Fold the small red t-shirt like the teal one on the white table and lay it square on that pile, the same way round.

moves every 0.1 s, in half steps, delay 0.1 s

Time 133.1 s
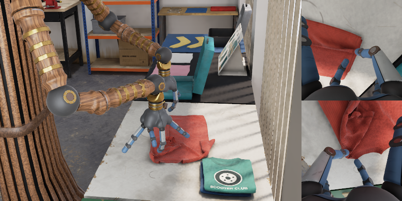C522 R499700631500600500539500408030t500475679i646500658m500525679r354500657e423617562 L512700732500600500415500553034t500527679i646500657m500473679r354500658e437600799

R559480509500484500500e565476510 L558482489500472500500
R566484506500482500500e569472513 L566490489500468500500
R568486507500482500500e569470515 L566492489500468500500
R569484508501482498500e569466515 L566490489501468498500
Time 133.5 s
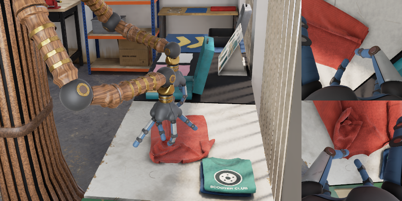C522 R513695633499600499550500413030t500475679i646500658m500525679r354500657e437612565 L525696730499600500406500533034t500527679i646500657m500473679r354500658e445603791

R568484510501482498500e568464517 L564490488501468498500
R567484509501482498500e564464519 L564490488501468498500
R567484509501482498500e562464522 L566490489501468498500
R568484507501482498500e560462526 L567490490499466497500
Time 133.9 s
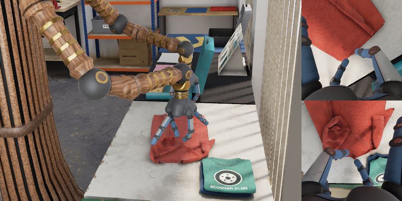C522 R530692636499600499563500422030t500475679i646500658m500525679r354500657e452604569 L542695728499600500400499506034t500527679i646500657m500473679r354500658e455603782

R568484507501482498500e559460530 L567490490499468497500
R565486508501482498500e554462534 L563490489499470497500
R552488506501486498500e544468532 L550492490502474497500
R535490505501490498500 L536494493502482497500
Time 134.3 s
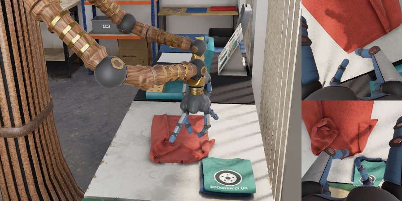C522 R543690638499600500571500430030t500475679i646500658m500525679r354500657e463596576 L554693727499600499401499485034t500527679i646500657m500473679r354500658e465600775

R517492500 L517494497499490497500
hold
R496498499
hold
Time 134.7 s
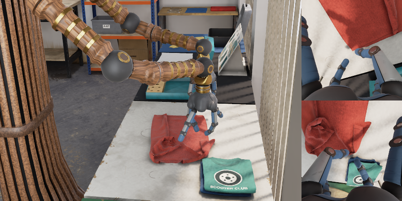C522 R547689638500600500574500432030t500475679i646500658m500525679r354500657e465595577 L558693726500600499402500478034t500527679i646500657m500473679r354500658e467600773

hold
hold
R499500497
hold
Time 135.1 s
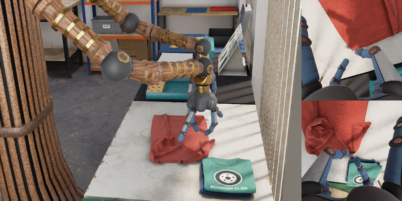C522 R547689638500600500573500432030t500475679i646500658m500525679r354500657e465595578 L558693726500600500402500478034t500527679i646500657m500473679r354500658e467600773

R497498498
hold
hold
hold
R501508496500498500500t500502499m500498499 L499506497t500497499m500504499
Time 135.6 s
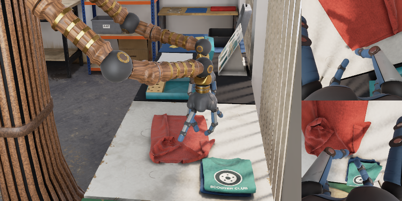C522 R547689638500600500573500432030t500475679i646500658m500525679r354500657e465595577 L558693726500600500402500478034t500527679i646500657m500473679r354500658e467600773

R506520492500496500500t500509495i498500502m500488494r504500503 L499518497t500493496i496500504m500510495r504500503
R511532488500494500500t500503499i500500499m500497499r501500500 L499530494t500497499i500500501m500504498r500500501
R514540486501492498500t500508496i498500502m500488494r504500503 L499536494t500501501m500499501r499500499
R516544487501492498500t500513493i495500504m500482489r506500505 L499540494t500503502
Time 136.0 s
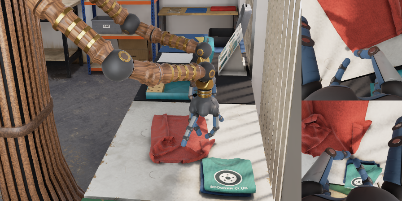C522 R549696636500600500576500436018t500481676i643500661m500518676r357500659e466595581 L558699725500600499402500479025t500523678i645500659m500479677r356500659e467601770

R516546487501492498500t500497502i503500497m500505503r497500498 L501540496i501500499e517500475
R512546489t500498502i502500498m500502502r499500500 L501538496
R506544492498496499500t500489506i505500495m500515509r495500496 L498534499
R501536496 L497528498i502500498
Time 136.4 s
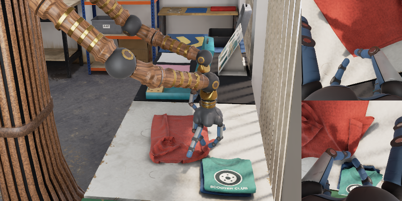C522 R553707634499600500579501439015t500482677i644500659m500516675r355500659e468595589 L559708725500600500402500478029t500525679i644500659m500476679r354500658e469602766

R497526498i502500498 L498518499
R497520498 L496514499
R497514498501500498500 L496512499
R497510498 L497510498
